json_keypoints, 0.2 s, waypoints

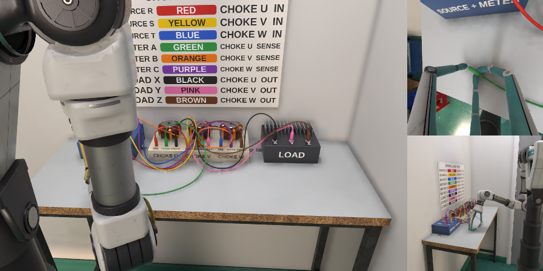R 441 -49 16, 26 34 -90, -56 -71 -43, 22, tips 0 -29 199, 10 7 200, -9 7 197. Base. Camera -383 -293 616, 86 -10 -50, -14 -99 -3
{"arm": {"points": [409.3, -89.7, 124.1, 452.4, -33.8, 24.9, 429.1, -63.6, 6.8], "thumb": [0.0, -29.0, 199.1], "index": [9.7, 7.4, 199.6], "middle": [-8.6, 6.7, 197.0]}, "base": [0.0, 0.0, 0.000]}

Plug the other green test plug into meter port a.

{"arm": {"points": [403.9, -95.9, 120.3, 450.7, -35.4, 25.9, 430.1, -61.8, 6.6], "thumb": [0.0, -28.9, 199.0], "index": [5.8, 4.3, 198.2], "middle": [-8.6, 4.6, 199.7]}, "base": [0.1, 0.0, 0.000]}
